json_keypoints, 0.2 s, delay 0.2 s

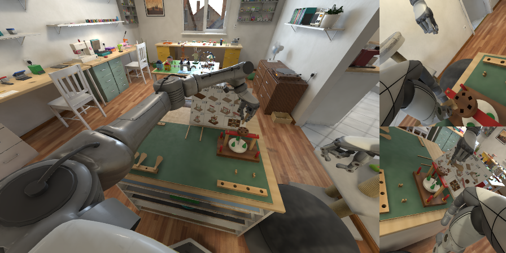R 603 -304 240, 0 0 -100, 52 85 0, 6, tips 17 35 123, 18 67 124, 7 47 80, -11 44 71. L 740 26 233, -2 -3 -100, 16 99 -4, 0, tips 17 -39 135, 18 -61 136, 7 -48 68, -11 -47 60. Base. Camera 132 37 647, 66 35 -66, 47 -88 0
{"right": {"points": [603.8, -303.7, 359.9, 596.6, -314.8, 239.9, 610.3, -292.3, 239.9], "thumb": [17.0, 34.7, 122.7], "index": [18.2, 67.3, 123.9], "middle": [7.0, 47.2, 80.2], "ring": [-10.7, 43.6, 71.3]}, "left": {"points": [742.4, 30.3, 352.6, 741.5, 36.1, 232.3, 738.3, 16.4, 233.1], "thumb": [16.5, -38.6, 134.5], "index": [18.4, -61.1, 136.2], "middle": [6.6, -48.2, 68.3], "ring": [-11.0, -46.9, 59.8]}, "base": [0.0, 0.0, 0.000]}

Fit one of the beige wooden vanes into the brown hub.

{"right": {"points": [603.5, -302.8, 360.5, 596.4, -313.7, 240.5, 610.0, -291.5, 240.5], "thumb": [17.3, 35.4, 122.7], "index": [18.3, 66.4, 123.8], "middle": [6.9, 47.4, 80.5], "ring": [-10.7, 43.6, 71.4]}, "left": {"points": [744.9, 10.0, 335.0, 746.1, 15.9, 214.7, 742.7, -4.0, 215.4], "thumb": [20.5, -54.6, 128.5], "index": [20.2, -45.8, 130.5], "middle": [6.5, -47.6, 68.9], "ring": [-11.0, -46.9, 59.7]}}
